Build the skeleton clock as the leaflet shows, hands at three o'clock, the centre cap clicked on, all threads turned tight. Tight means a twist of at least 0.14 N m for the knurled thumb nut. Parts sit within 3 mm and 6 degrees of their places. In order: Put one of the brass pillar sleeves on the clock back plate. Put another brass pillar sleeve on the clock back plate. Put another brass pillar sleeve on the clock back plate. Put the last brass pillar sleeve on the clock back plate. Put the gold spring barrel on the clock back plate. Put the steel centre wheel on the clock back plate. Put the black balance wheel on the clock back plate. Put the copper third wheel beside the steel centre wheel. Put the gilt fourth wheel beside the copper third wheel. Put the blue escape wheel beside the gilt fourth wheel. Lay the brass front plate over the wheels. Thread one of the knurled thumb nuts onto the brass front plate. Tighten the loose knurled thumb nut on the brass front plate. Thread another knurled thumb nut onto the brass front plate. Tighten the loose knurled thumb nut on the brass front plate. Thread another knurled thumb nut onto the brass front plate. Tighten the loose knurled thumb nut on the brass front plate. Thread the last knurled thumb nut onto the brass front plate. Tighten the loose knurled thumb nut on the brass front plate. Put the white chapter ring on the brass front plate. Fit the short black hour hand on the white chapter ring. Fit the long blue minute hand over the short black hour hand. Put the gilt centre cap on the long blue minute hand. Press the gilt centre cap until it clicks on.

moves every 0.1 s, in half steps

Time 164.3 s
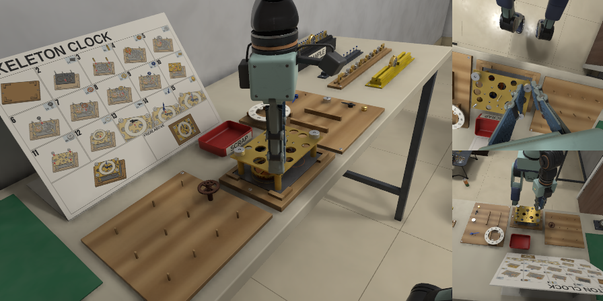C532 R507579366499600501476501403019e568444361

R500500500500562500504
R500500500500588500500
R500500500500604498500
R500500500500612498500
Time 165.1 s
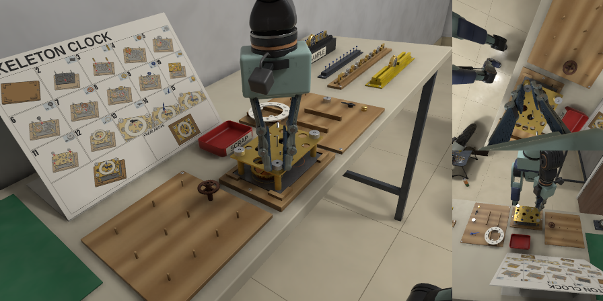C532 R507579366499600500401499515019e561441351

R500500502500616498500
R500500502500614498500
R500500502500612498500
R500500502500612498500
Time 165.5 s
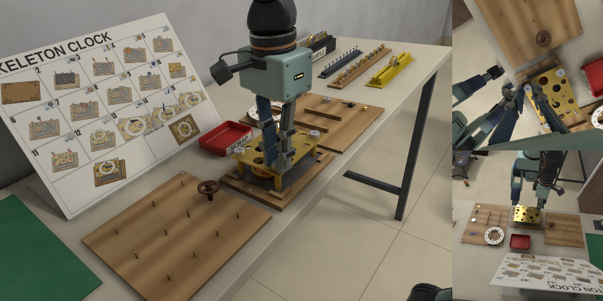C532 R507579366500600500448500586019e558440345

R500500500502614500500
R500500500502614500500
R500500500500614500500
R500500500500614498500
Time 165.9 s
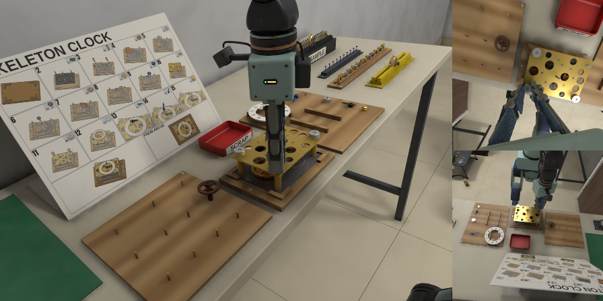C532 R507579366500600500532500595019e555440340

R500500500500612498500
R500500500500614500500
R500500500502616500500
R500500500502614500500
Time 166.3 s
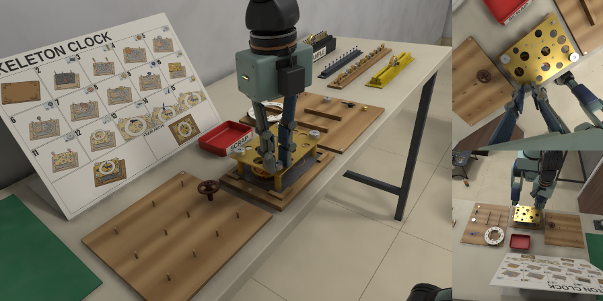C532 R507579366500600500593500537019e552440336

R500500500500614500500
R500500498500612500500
R500500498500614500500
R500500498500616498500
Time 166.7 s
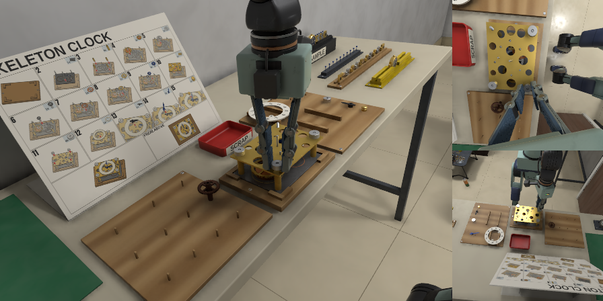C532 R507579366499600500588501453019e549440331

R500500498500614498500
R500500498500614500500
R500500498500612500500
R500502498500614500500
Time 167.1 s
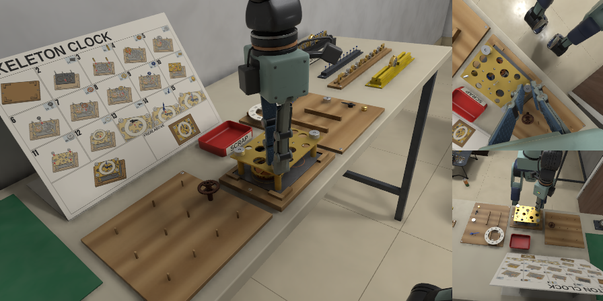C532 R507579366500600500521500402019e545441325

R500502498500614498500
R500502498500614498500
R500502498500610500500e473514460
R500502498500598500500e464522447
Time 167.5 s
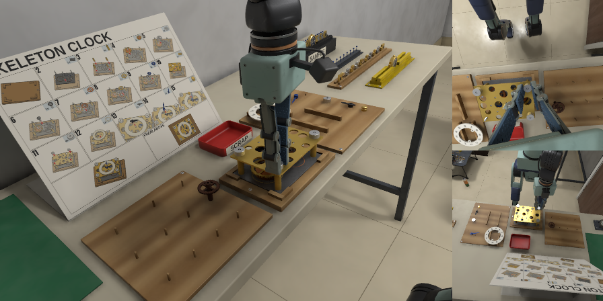C532 R507579366500600500448500414019e540443318

R500502500500576498500e457530440
R498500500500544498500
hold
hold
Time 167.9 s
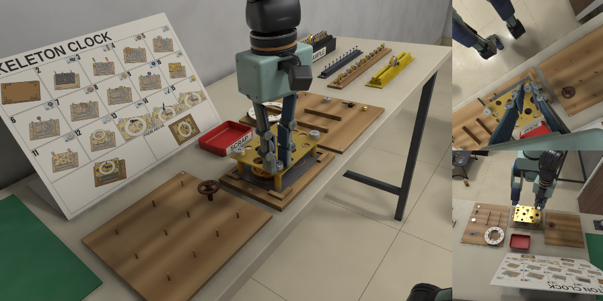C532 R507579366500600500415500447019e535447310

R500500500502498500510
R500500500502498500507
hold
hold
